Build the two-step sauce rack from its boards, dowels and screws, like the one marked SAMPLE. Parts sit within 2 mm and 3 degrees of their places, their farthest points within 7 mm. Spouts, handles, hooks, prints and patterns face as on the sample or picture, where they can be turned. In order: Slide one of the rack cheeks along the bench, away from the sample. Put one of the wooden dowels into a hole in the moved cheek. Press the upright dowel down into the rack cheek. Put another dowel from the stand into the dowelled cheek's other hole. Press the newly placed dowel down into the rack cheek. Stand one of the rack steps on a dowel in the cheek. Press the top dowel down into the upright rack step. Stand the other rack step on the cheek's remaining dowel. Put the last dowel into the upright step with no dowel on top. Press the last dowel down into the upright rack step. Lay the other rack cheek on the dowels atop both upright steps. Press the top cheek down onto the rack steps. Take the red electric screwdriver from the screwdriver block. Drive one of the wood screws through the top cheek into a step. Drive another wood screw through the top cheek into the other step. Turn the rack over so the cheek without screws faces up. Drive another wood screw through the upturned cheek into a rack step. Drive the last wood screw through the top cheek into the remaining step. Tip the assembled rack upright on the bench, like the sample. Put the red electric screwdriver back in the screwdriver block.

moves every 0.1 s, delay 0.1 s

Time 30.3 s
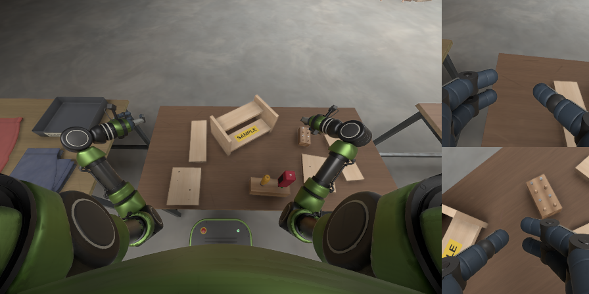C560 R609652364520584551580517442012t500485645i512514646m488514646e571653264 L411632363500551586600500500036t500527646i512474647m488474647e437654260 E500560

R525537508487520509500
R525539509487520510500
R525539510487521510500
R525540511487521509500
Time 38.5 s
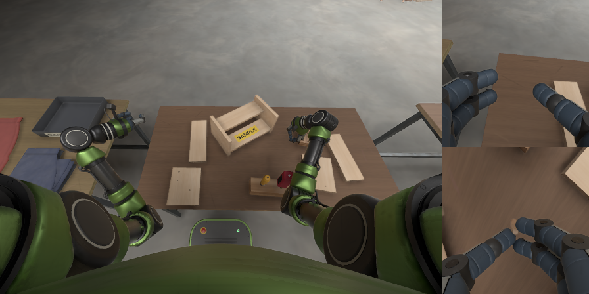C560 R600682368505600503554500416000t500492646i512509647m488505645e573649276 L411632363500551586600500500036t500527646i512474647m488474647e437654260 E500560

hold
L500500500
hold
hold
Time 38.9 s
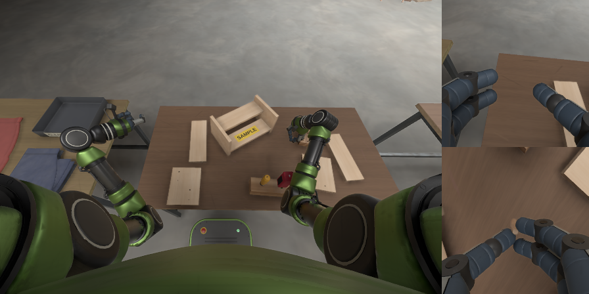C560 R600682368505600503554500416000t500492646i512509647m488505645e573649276 L411632363500551586600500500036t500527646i512474647m488474647e436654260 E500560

hold
hold
hold
hold
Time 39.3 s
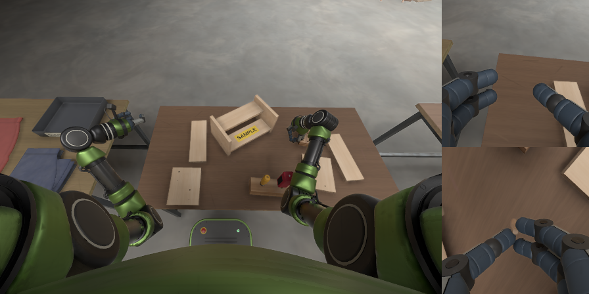C560 R600682368505600503554500416000t500492646i512509647m488505645e573649276 L411632363500551586600500500036t500527646i512474647m488474647e436654260 E500560

hold
hold
hold
hold
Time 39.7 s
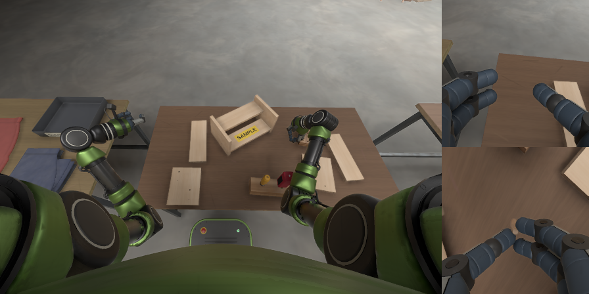C560 R600682368505600503554500416000t500492646i512509647m488505645e573649276 L411632363500551586600500500036t500527646i512474647m488474647e436654260 E500560

hold
hold
hold
hold
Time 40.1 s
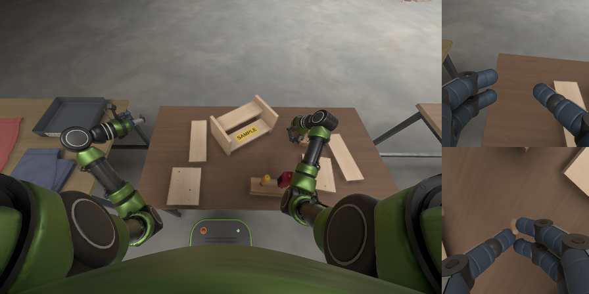C560 R600682368505600503554500416000t500492646i512509647m488505645e573649276 L411632363500551586600500500036t500527646i512474647m488474647e436654260 E500560

hold
hold
hold
hold
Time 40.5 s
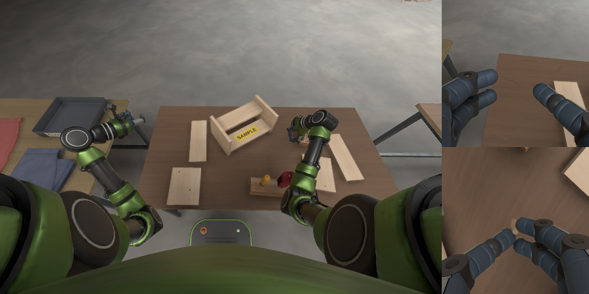C560 R600683368505600503554500416000t500492646i512509647m488505645e573649276 L411632363500551586600500500036t500527646i512474647m488474647e436654260 E500560

hold
hold
hold
hold
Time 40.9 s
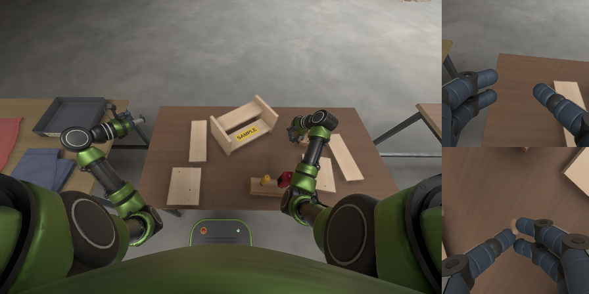C560 R600683368505600503554500416000t500492646i512509647m488505645e573649276 L411632363500551586600500500036t500527646i512474647m488474647e437654260 E500560

hold
hold
hold
hold
